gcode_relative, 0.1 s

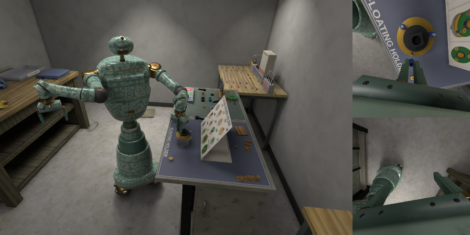R 321 -477 224, 0 0 -100, 0 -100 0, 110. L 578 227 131, -1 0 -100, 87 50 -1, 13. Base. Camera 1501 -202 849, -78 34 -52, 40 92 1

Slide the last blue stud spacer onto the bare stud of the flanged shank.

T2 G91 G1 X-1.3 Y1.7 Z-1.1 A0.0 B0.0 C0.0 S0.0
